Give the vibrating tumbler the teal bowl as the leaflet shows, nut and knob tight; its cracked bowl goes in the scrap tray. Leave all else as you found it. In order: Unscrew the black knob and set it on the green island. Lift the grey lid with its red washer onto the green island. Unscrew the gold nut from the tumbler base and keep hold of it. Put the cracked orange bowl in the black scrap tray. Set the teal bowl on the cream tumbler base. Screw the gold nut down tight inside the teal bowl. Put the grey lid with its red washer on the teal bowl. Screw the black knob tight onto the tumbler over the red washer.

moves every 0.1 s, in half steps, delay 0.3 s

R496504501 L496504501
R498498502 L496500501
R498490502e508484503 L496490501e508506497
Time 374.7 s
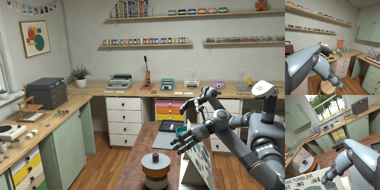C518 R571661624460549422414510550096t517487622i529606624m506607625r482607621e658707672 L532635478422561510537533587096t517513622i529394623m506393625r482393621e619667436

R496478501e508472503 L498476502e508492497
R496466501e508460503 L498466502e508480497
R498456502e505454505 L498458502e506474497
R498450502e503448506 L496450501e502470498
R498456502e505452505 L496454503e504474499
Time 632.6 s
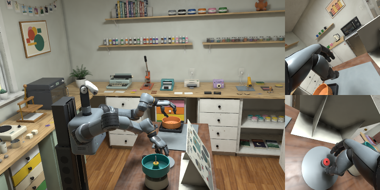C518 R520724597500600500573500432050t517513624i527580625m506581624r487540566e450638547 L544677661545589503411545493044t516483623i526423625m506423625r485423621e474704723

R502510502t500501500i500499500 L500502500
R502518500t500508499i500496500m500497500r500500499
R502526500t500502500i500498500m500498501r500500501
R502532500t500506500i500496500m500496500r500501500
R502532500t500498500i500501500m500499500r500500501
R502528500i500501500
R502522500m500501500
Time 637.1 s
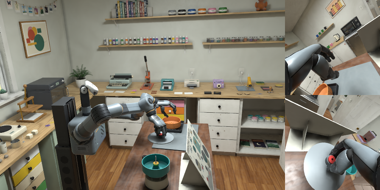C518 R519684592500600500565500424025t516523623i525566625m506564624r487542557e439627546 L544677661545589503411545493044t516483623i526423625m506423625r485423621e474704723

R475500398500514500500e448518449
R475500400500514502500e452520455
R476500408500512502500e455520462
R479502416498512500500e460520468
R484510437498510500500e471516476
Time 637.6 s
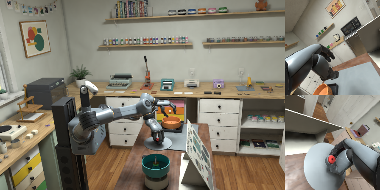C518 R514681565500600500555500417025t516523623i525566625m506564624r487542557e426630532 L544677660545589503411545493044t516483623i526423625m506423625r485423621e474704723

R489516458
R497518479
R499518494500502500500
R500514500
R500508502
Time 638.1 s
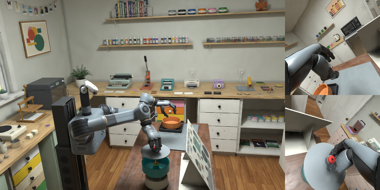C518 R510682547500600500548500413025t516523623i525566625m506564624r487542557e417635524 L544677660545589503411545493044t516483623i526423625m506423625r485423621e474704723

R500504502
hold
hold
R500504500502500498500
R500508500
R498512498504500497500
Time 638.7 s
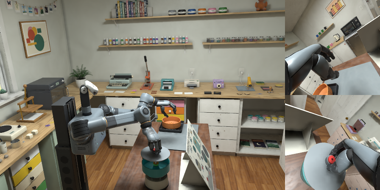C518 R509685547500600500548500412025t516523623i525566625m506564624r487542557e416636523 L544677661545589503411545493044t516483623i526423625m506423625r485423621e474704723

R498516498
R498516498502500498500
R500514500
R502512502
R502512502
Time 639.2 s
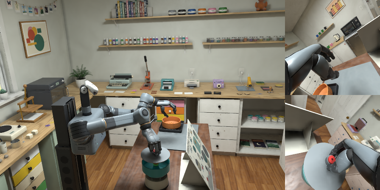C518 R509687547502600503548502412025t516523623i525566625m506564624r487542557e415637522 L544677661545589503411545493044t516483623i526423625m506423625r485423621e474704723

R500510502
R500506500
hold
hold
hold
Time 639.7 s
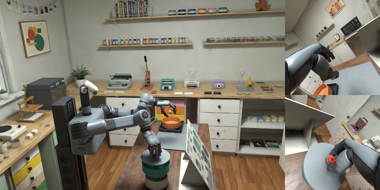C518 R509690547502600503548502412025t516523623i525566625m506564624r487542557e415638522 L544677661545589503411545493044t516483623i526423625m506423625r485423621e474704723

R500510502
R500516502
R500520500
R500520500
R500518500
R500516500
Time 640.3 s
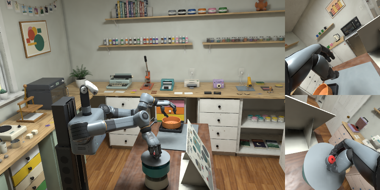C518 R509692547502600503548502412025t516523623i525566625m506564624r487542557e415639521 L544677661545589503411545493044t516483623i526423625m506423625r485423621e474704723

R500516502
R500514502
R500512500
R500508500
hold
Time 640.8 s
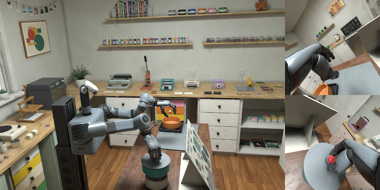C518 R509696547502600503548502412025t516523623i525566625m506564624r487542557e416640521 L544677661545589503411545493044t516483623i526423625m506423625r485423621e474704723

R500504500500500500500
hold
hold
R500506500
hold
R500508500
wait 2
Rt502514497i499492498m500495498
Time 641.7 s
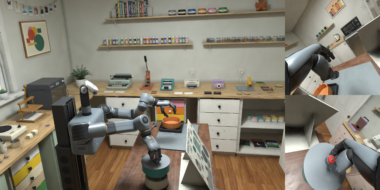C518 R509697547503600503548501412025t516523623i525566625m506563624r487542557e416640521 L544677661545589503411545493044t516483623i526423625m506423625r485423621e474704723

Rt500499500i500499500m500499500
Ri500501500m500501500
Rt500499500i500502500m500502500
Rt500499500i500503500m500503500
Rt500498500i500504500m500503500
Rt500493499i501510500m500511500r500499503
Rt501492500i501516500m500518500r500499505
Rt501495500i502516500m500518500r500498506
Ri501513499m500514500r500500506
Rr500500504
Ri500501500m500505501r500500503
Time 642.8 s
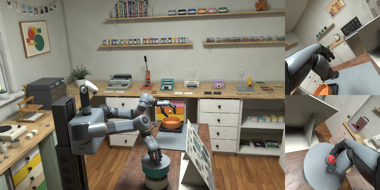C518 R509698547502600503548501412043t516515623i526575624m506574624r487541560e416640521 L544677661545589503411545493044t516483623i526423625m506423625r485423621e474704723

R502502500i499495501m500503502
R502494500i499493501m500502502
R502478500m500500502e495488507
R500458500498500502500m500496500
R497448508496494503500m500494500
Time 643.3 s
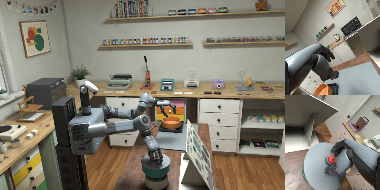C518 R509697547502600503548501412056t517513623i527585624m506586624r487540566e416640521 L544677661545589503411545493044t516483623i526423625m506423625r485423621e474704723

R495454520494482503500
R496470528494472501500m500497500
R494488533496466497500
R491498535496464497500
R491502535496462497500
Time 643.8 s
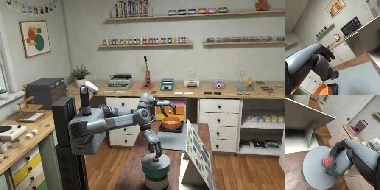C518 R509687548500600500553500415051t517513623i527580625m506582625r487540567e415637522 L544677661545589503411545493044t516483623i526423625m506423625r485423621e474704723

R491502535496462497500
R491504535498462498500
R491504535498464498500
R491502537498462498500e478502495
R491502537496462497500
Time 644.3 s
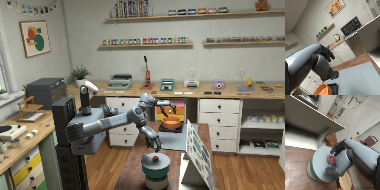C518 R506685557503600496578495438050t517513623i527580625m506580625r487540567e410640520 L544677661545589503411545493044t516483623i526423625m506423625r485423621e474704723

R491502535497462496500
R493502535499462496500
R493502535498462498500
R491504535496462497500
R491504535496464497500
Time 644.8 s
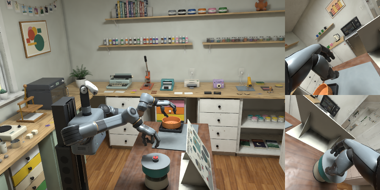C518 R504685567507600495595492469050t517513623i527580625m506580625r487540567e405642518 L544677661545589503411545493044t516483623i526423625m506423625r485423621e474704723

R491502535498464498500
R491502535498462498500
R491502535498462498500
R491502535496462497500
R491502535496464497500
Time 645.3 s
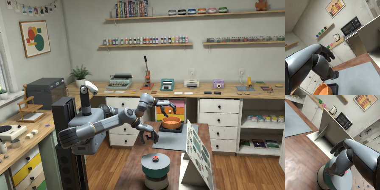C518 R501685576511599495599489503050t517513623i527580625m506580625r487540567e402644516 L544677661545589503411545493044t516483623i526423625m506423625r485423621e474704723

R491502537498462498500
R491502537498462498500
R491502535496462497500
R492504533496464497500
R493502535498462498500e507484507
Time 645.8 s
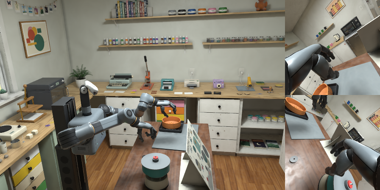C518 R499685586514599497592488538050t517513623i527580625m506580625r487540567e402645516 L544677661545589503411545493044t516483623i526423625m506423625r485423621e474704723

R493502537498462498500
R491502537496462497500
R491504535496462497500
R491502535496462497500
R491502535498462498500
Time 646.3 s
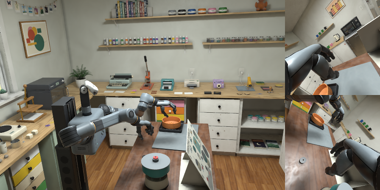C518 R496685595517598500572487568050t517513623i527580625m506580625r487540567e404642517 L544677661545589503411545493044t516483623i526423625m506423625r485423621e474704723

R491502535498462498500
R491516535496462499500
R493534535496462503500
R496562530495470509500
R499590520494480513500e552498519
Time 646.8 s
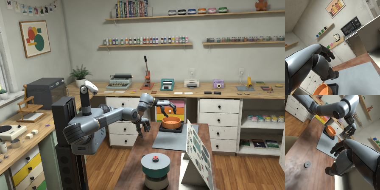C518 R493685605519598504544488589050t517513623i527580625m506580625r487540567e409640519 L544677661545589503411545493044t516483623i526423625m506423625r485423621e474704723

R503606510494488515500e550504517
R503608504496496518500e550510515
R502602502496500516500e547512514
R502588500496500512500e539512511
R502566500497500508500e527512508
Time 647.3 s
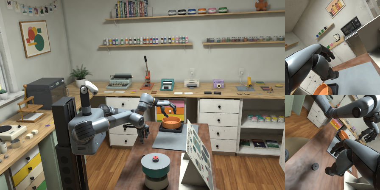C518 R492703611510600503522495597050t517513623i527580625m506580625r487540567e422639524 L544677661545589503411545493044t516483623i526423625m506423625r485423621e474704723

R502546500e516508504
R500528500e506504503
R500516500
R500508500
hold
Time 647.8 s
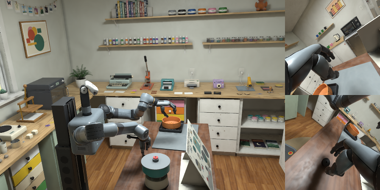C518 R492724611499600500522500598050t517513623i527580625m506580625r487540567e433643527 L544677661545589503411545493044t516483623i526423625m506423625r485423621e474704723

hold
R500510502t500505500i500495500m500495500
R499518504
R501528504t500501500i500499500m500499500
R501532504t500507500i500497500m500496499r500500499
R501532504t500501500i500499500m500499500r500500501
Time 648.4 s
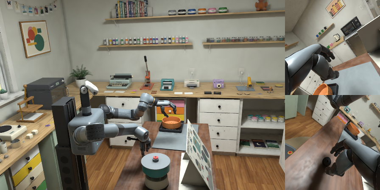C518 R492726611500600500522500598049t517514624i526579625m506579625r487540567e433643527 L544677661545589503411545493044t516483623i526423625m506423625r485423621e474704723

R501528504t500505499i500497499m500496499r500500499
R500522502t500498500i500501500m500501500r500500501
R500516500i500501500
R500512500
hold
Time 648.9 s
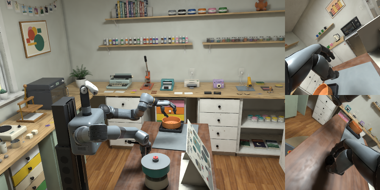C518 R492733612499600500522500598038t517520623i526575624m506575624r487540567e437645528 L544677661545589503411545493044t516483623i526423625m506423625r485423621e474704723

hold
hold
R500504502t500505500i500496500m500495500
hold
Rt500505500i500496500m500495500
Rt500505500i500496500m500495500
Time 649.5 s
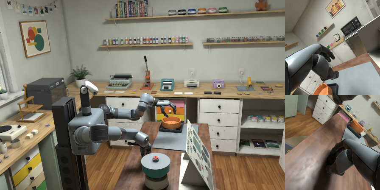C518 R492735612500600500522500598040t517518624i526575624m506575624r487540567e438646528 L544677661545589503411545493044t516483623i526423625m506423625r485423621e474704723

R502504500i500496500m500495500
Rt500505500i500496500m500495500
Rt500501500i500501500m500499500
Rt500507499i500498500m500498499r500500499
Rt501513497i500495499m500495498r500500497
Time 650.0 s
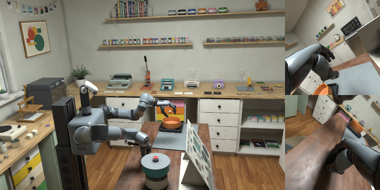C518 R492735612500600500522500598029t517522624i526569625m506568625r487540567e438646528 L544677661545589503411545493044t516483623i526423625m506423625r485423621e474704723

Rt501517495i499492498m500493497
R500498500t501516496r500500497e496490501
R500486500t501516496i499491498m500491497r500500497
R500470502r500500497
R498454502r500500497
R500438502
